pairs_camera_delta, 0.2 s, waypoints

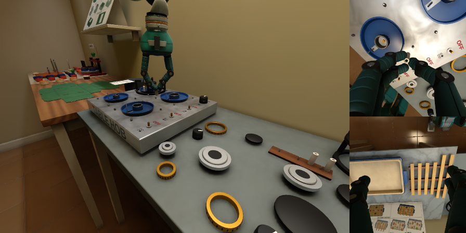R 399 106 -291, 0 90 44, -71 -31 63, 126, tips 0 -75 146, 12 74 147, -12 74 147. L -56 -98 434, -6 90 44, 99 -1 14, 0, tips 0 9 145, 12 -9 147, -12 -5 145. Base. Head 45 26. Camera 242, 0 -90 -44

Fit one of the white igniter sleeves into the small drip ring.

R: position x=+0 y=+0 z=+0 | L: position x=-48 y=-13 z=+18 rotation rx=+0.5 ry=-1.6 rz=-0.2 grip=+1 thumb thumb_x=+0 thumb_y=-4 thumb_z=-2 index index_x=+0 index_y=+5 index_z=-2 middle middle_x=+0 middle_y=+0 middle_z=+0 | base forward=+0 left=+0 turn_left=+0.0 | head pan=-0.1 tilt=+0.0
